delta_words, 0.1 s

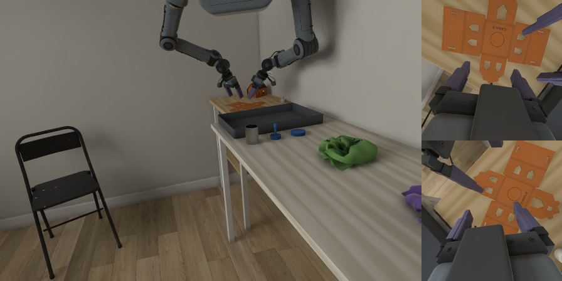R 221 347 1728, -49 85 20, 37 0 93, 94. L 124 348 1770, 32 92 23, 57 0 -82, 94. Base. Camera 442, -4 34 94, 99 10 0

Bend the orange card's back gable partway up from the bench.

R right 0 L right 1 down 3 B500500500
